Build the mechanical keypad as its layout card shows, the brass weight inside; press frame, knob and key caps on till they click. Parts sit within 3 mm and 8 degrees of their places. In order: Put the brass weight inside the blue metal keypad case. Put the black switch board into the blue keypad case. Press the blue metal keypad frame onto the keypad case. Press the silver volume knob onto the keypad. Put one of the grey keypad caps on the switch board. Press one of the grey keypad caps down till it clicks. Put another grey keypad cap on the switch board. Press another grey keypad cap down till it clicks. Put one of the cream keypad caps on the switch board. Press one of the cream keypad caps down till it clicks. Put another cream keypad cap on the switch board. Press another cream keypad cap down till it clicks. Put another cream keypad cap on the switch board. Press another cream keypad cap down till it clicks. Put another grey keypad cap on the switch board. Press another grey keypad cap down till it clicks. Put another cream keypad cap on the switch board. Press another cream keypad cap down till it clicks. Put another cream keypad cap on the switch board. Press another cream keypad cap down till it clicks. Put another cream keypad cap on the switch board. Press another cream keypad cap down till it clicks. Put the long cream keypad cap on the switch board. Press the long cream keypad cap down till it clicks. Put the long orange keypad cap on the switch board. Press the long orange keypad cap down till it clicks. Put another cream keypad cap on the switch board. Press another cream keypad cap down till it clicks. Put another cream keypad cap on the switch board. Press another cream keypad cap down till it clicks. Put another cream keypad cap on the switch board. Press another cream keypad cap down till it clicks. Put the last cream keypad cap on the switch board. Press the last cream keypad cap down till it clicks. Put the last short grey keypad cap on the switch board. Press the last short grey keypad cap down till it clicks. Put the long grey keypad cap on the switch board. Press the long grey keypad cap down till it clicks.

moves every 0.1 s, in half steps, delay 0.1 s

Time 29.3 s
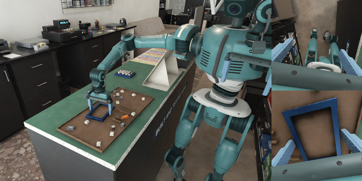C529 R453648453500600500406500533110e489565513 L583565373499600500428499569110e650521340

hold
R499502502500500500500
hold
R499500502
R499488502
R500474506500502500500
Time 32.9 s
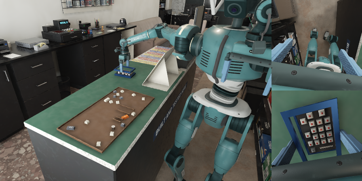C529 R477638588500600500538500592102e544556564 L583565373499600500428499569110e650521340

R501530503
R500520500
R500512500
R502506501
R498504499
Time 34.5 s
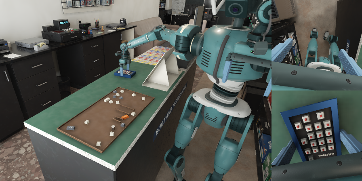C529 R478646589498600501538500592102e542560563 L584565373499600500428499569110e650521340

R500522500
R500512500
R500502500e506502502
R498494499e504500501
Re500500500
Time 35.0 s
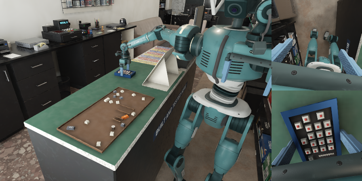C529 R478646589498600501538500592102e543559563 L583565373499600500428499569110e650522340

hold
R501494498
hold
hold
R502498501
R502502501500500500510
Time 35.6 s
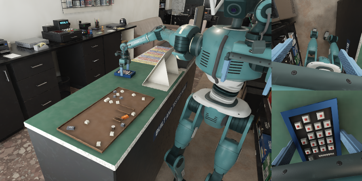C529 R478646588499600501538500592102e543559563 L583565374499600500428500569110e650521340

hold
hold
hold
R500498500
R500486500
R500474494
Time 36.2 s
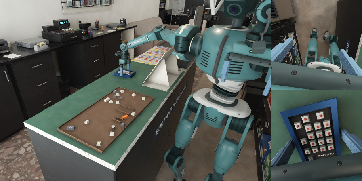C529 R478646589499600501538500592110e543560563 L583565373499600500428499569110e650521340

R499470460500496500500
R497472421500490500500
R497480389500486500500e516472503
R496488372500484500500e508478501
R497494364500484500500e492484497
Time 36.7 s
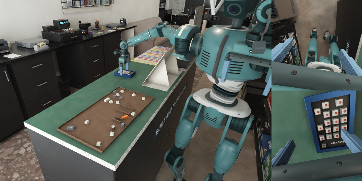C529 R477639574498600501533500595110e546553564 L583565373499600500428499569110e650521340

R495496362501484498460e478490495
R495496362501484498460e469492492
R495496362498482499460e459498489
R497498362498482499460e454506487
R495496362498484499460e441508481
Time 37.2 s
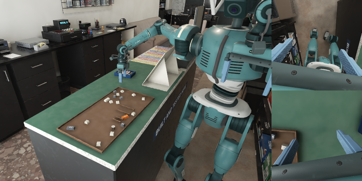C529 R477638538499600501518499598088e541550563 L583565373499600500428500569110e650522340

R495498362498484499460e431512473
R495498362500484500460e425518467
R495496362500484500463
R495498362498484499500
R497500362498484499500
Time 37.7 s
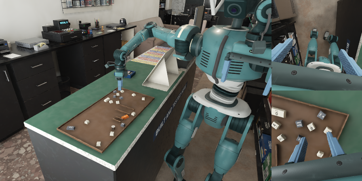C529 R476637501499600500503500600043e522554555 L583565373499600500428499569110e650522340

R497498362500484500500
R495498362500482500500
R495500362500482500500
R495500362498484499500
R495500362498484499500e435514384
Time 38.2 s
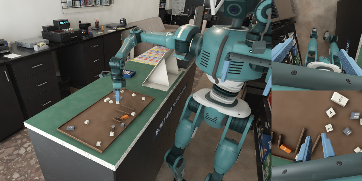C529 R475636462499600500486500599024e496561528 L583565373499600500428500569110e650522340

R497500362498484499500
R497502364499484502500
R497506375500486500500
R498506392498486499500
R499510426
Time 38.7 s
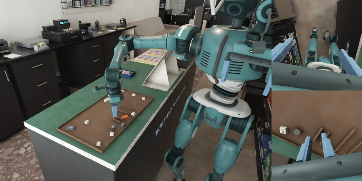C529 R475637430500600500474500597024e486564502 L583565373499600500428500569110e650522340

R499514458497494501500
R499510483
hold
hold
hold
R499506502
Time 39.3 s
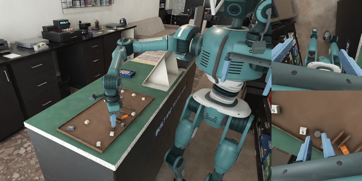C529 R475639419500600499469501595024e486566492 L583565373499600500428499569110e650522340

R499514502
R499526502
R499532502
R499530502
R500520500
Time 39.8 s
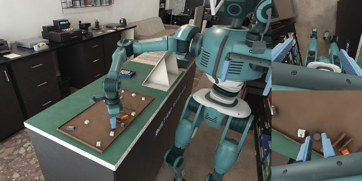C529 R475644419500600499469501595024e486568491 L583565373499600500428499569110e650522340

hold
R500504500500500500484
hold
hold
hold
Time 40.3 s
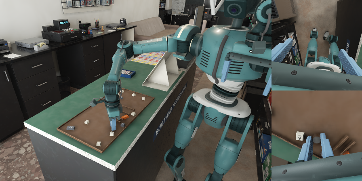C529 R475646419500600499469501595018e486569491 L583565373499600500428499569110e650522340

R500498500
R500484500
R500470506500504500500
R504464539500518500500
R508464578500532500500
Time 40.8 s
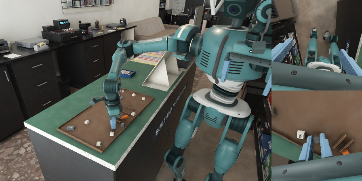C529 R475643420499600499470501595017e486568492 L583565373499600500428499569110e650522340

R509472613500546500500
R509482632503554499500
R510488640503558499500
R510490640501558498500
R512492641501558498500
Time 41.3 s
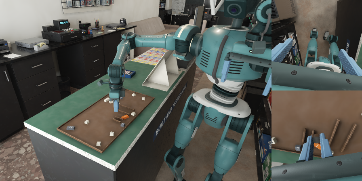C529 R477637448499600499510501599017e492563520 L583565373499600500428499569110e650522340

R512494641501558498500
R513494639502558501500
R513494639502558501500e594474592
R511494638500558500500e601478582
R511494638501558498500e603480570
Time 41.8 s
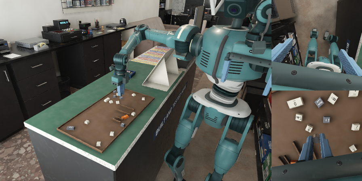C529 R479635484499600500559501580017e513555548 L583565373499600500428499569110e650522340

R513496639501558498500
R513496639500558500500
R511496638502558501500e594482535
R511496638502558501500e584488526
R511496638501558498500e572492518
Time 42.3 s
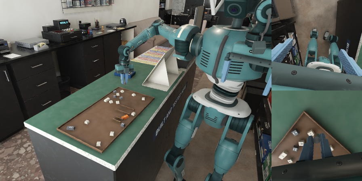C529 R482634521499600499592501539017e539550562 L583565373499600500428499569110e650522340

R511496638500558500500e559496511
R511498638500558500500e548500507
R512498637500558500500e534500505
R511500626502554501500e522506503
R510502609502546501500
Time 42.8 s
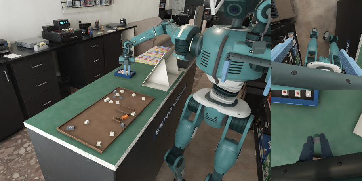C529 R485633557500600499599500487017e554549565 L583565373499600500428499569110e650521340

R506506576502532501500
R504506546500518500500
R500506519500508500500
hold
hold
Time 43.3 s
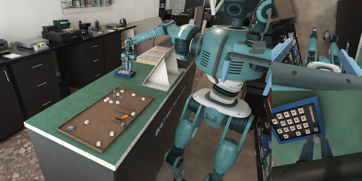C529 R486634575499600499592500461017e556551566 L583565373499600500428499569110e650522340

hold
R503510505
R504522512
R503528509
R503526505
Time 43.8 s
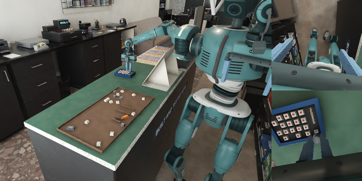C529 R487636577499600500592500462017e555552566 L583565373499600500428499569110e650522340

R501520503
R501512503
R500508500
R500506500
hold
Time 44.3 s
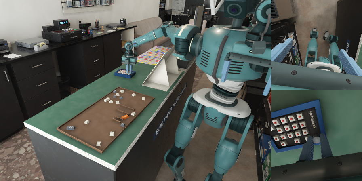C529 R487641577499600500592500462017e554553566 L583565373499600500428499569110e650522340

hold
R500508500
R500512500
R500516500e496512501
R500520500501500498500e500514500
R500524500
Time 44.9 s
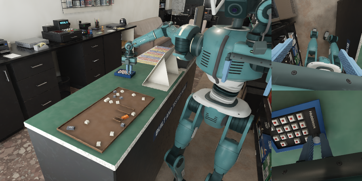C529 R487641577499600500592501462017e554554566 L584565373499600500428499569110e650521340

R500526500
R500526500
R500522500
R500514500
R500506500
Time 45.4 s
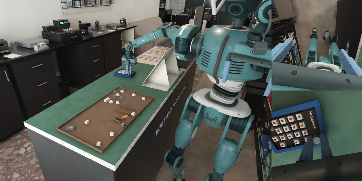C529 R487642577499600501592501461017e554555566 L584565373499600500428499569110e650522340

R500498500
R500492500
R500490500
hold
hold
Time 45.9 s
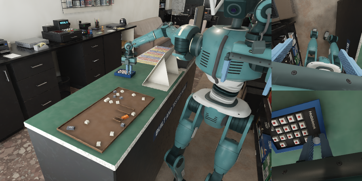C529 R487641577500600500592500462017e554554566 L583565374499600500428500569110e650522340

hold
R501500498
R501502498501500503510
hold
R500498500500500500500
hold
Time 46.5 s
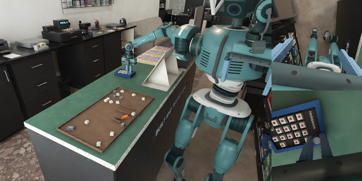C529 R487642577499600500592501462017e554554566 L583565374499600500428499569110e650521340

hold
hold
hold
hold
R500498500
R500488500
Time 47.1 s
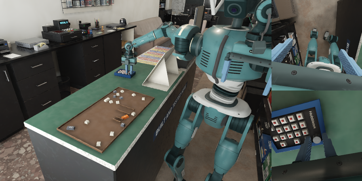C529 R487642577500600500592501462027e554554566 L583565373499600500428499569110e650521340

R500476494500498500500
R500466468500486500500
R496464435500472500500e511478499
R494468403500458500500e503482499
R492474384500450500500e494486498
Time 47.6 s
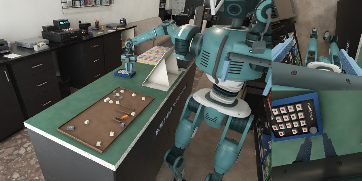C529 R487635571499600500596501471027e556550566 L583565373499600500428499569110e650521340

R491478375498446499500e484486497
R492482373498444499500e468494496
R492484373501444498500e460498495
R491486375500446500500e450502492
R493488386498452499500e447506489
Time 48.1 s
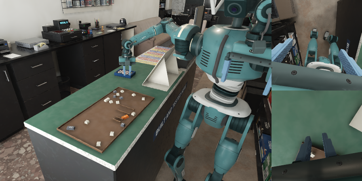C529 R485629538499600500598500519027e550547565 L583565373499600500428499569110e650521340

R494490403498458499500e453506491
R495494431498470499500
R497496457500482500500
R498498480500492500500
hold
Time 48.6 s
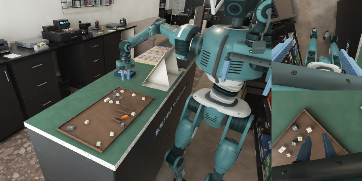C529 R484627516500600500587500550027e539549562 L583565373499600500428499569110e650521340

hold
hold
R501502485500496500500
R501504465500492500500
R500508429500486500500
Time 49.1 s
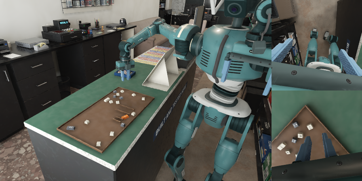C529 R484627514500600500585500552027e538549562 L583565373499600500428499569110e650521340

R502510399500478500497
R502514374500472500500e406526454
R502516361500470500500e396534440
R503516358500470500500
R501516357497470501500
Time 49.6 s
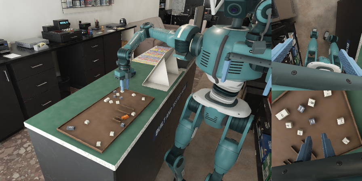C529 R484630484500600500572500570024e518554552 L583565373499600500428499569110e650521340

R503518358498470499500
R503520356500470500500
R503522356500470500500
R502524360497470501500
R503528370497472501500e456526378
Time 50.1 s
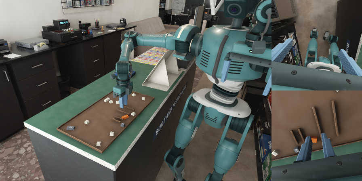C529 R485635447500600500550500586024e493563523 L583565373499600500428500569110e650521340

R504532387500476500500e470524387
R502530423500482500500e484516421
R501526458498490499500
R498516487
R499506497
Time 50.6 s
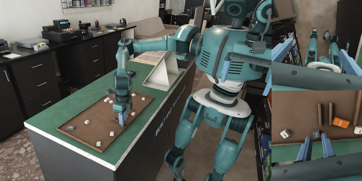C529 R486643425500600500536500593024e486568499 L583565373499600500428499569110e650522340

hold
hold
R499510502499498502500
R497520503499496502500
R499526504500496500500
R499524502
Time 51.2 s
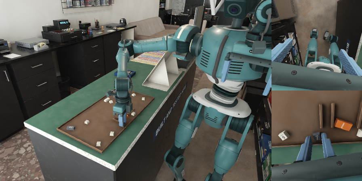C529 R486646426500600499534501594024e487570498 L583565373499600500428499569110e650522340

R500514500
R500506500500500500484
hold
hold
hold
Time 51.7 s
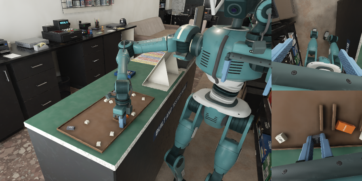C529 R486648426500600499534501594017e487570498 L583565373499600500428499569110e650522340

R500500500
R500486500
R500470506
R501464542
R500466584
R501474618
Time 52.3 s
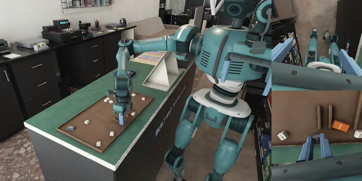C529 R486643429500600499534501594017e487568502 L583565373499600500428499569110e650522340

R502482635503502499500
R503490644503502499500
R501492644
R503494644
R503494644
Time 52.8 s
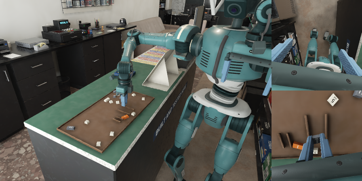C529 R486639463500600499534501594017e500560534 L583565373499600500428499569110e650522340

R503496644502502501500e598462587
R501496644e603464576
R502496642501502498500e602466561
R502496642501502498500e599464550
R501496644e593470537
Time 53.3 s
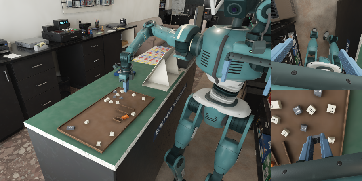C529 R486637501500600499536501593017e526550557 L583565373499600500428499569110e650521340

R501494644e587474529
R503496644500502500500e572480518
R502498642e563490514
R502498642e547500509
R502498642e540502507
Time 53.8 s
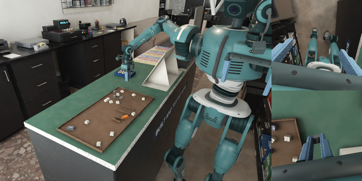C529 R486637539500600499537501593017e547544564 L583565373499600500428499569110e650521340

R503498642e528510505
R502498640500502500500e515520505
R501502631e505526504
R500504614
R501508580
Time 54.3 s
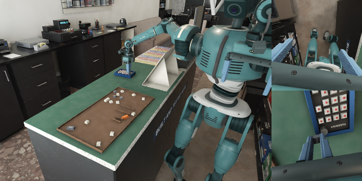C529 R486636575500600499538501592017e553548565 L583565373499600500428499569110e650522340

R499510546
R499506521
R498502506
hold
hold
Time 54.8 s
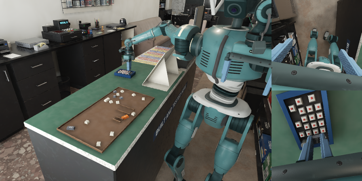C529 R486638588499600500538500592017e551552565 L583565373499600500428499569110e650522340

R494506500
R489514503
R491520501
R497520501
R500514500
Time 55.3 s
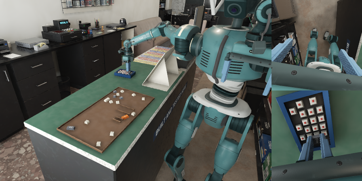C529 R485640588500600500538500593017e549553565 L583565373499600500428499569110e650522340

R500506500502500501510
R500502500500500500505
hold
hold
R500500500
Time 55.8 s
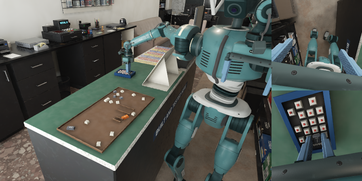C529 R485642588500600500538500593022e549554565 L583565373499600500428499569110e650522340

R500490500
R500478500
R500480500
hold
hold
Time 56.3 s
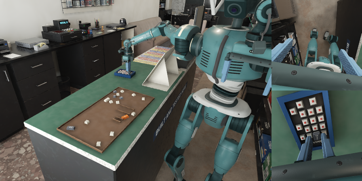C529 R485639588500600500538500592022e549552565 L583565373499600500428499569110e650522340

R500500500500500500485
R500500500
hold
hold
hold
hold
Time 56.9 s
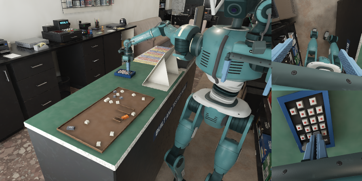C529 R485639588500600500538500592004e549552565 L583565373499600500428499569110e650522340

R500502500
R500508500
R500514500
R500518500
R500520500
hold
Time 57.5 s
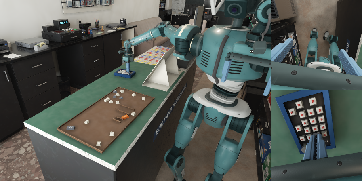C529 R485641588499600500538500592004e549553565 L584565373499600500428499569110e650521340

hold
R500520500
hold
R500516500
R500504500e504506501
R499490496501498498500
R497476465500488500500
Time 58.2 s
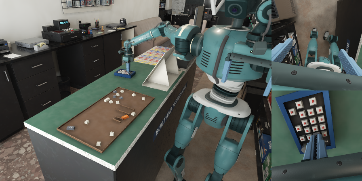C529 R485641588499600500538500593004e549553565 L583565373499600500428499569110e650522340

R495470427500474500520
R493480392500462500500e511474499
R490494370500456500500e501480498
R489502362500452500500e482488496
R490504360498452499500e468494494
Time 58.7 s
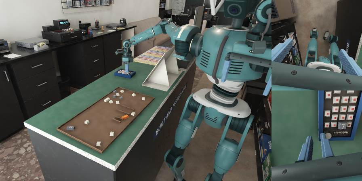C529 R483636567499600501514500599024e551548565 L583565373499600500428499569110e650522340

R490506360498452499500e459496491
R489506362500452500500e451506490
R490508360500450500500
R490508360498450499500
R490510360498452499500
